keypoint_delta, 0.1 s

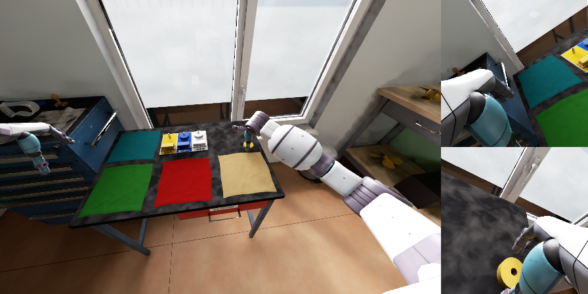R 164 597 631, 0 100 0, 21 0 98, 74, tips 21 11 153, 30 105 155, 6 105 155. L -593 395 358, 0 100 0, 17 0 -99, 119, tips 21 13 152, 30 -130 154, 6 -130 154. Base. Head -10 45. Camera 1426, 0 71 71, 100 0 0

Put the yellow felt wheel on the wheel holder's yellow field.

R500507500500499504498499496t500500500i500500500m500500500 L500500500 B500500500 E501500
